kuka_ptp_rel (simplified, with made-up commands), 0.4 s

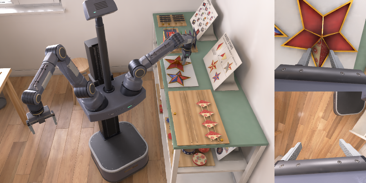R joints 41 -2 -1 86 -15 82 -42, 283 -514 292, 0 0 -100, 0 100 0, 110. L joints 77 43 -43 65 29 68 -54, -40 713 33, -8 -13 -99, -87 49 0, 52. Torso joints 536. Base. Camera 1306 -501 1355, -64 36 -68, 51 86 -3

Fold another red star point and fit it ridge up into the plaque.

L: PTP_REL {A1 -2.89, A2 -4.27, A3 -1.93, A4 1.97, A5 -1.19, A6 1.99, A7 0.61}
L: GRIP(81.6)
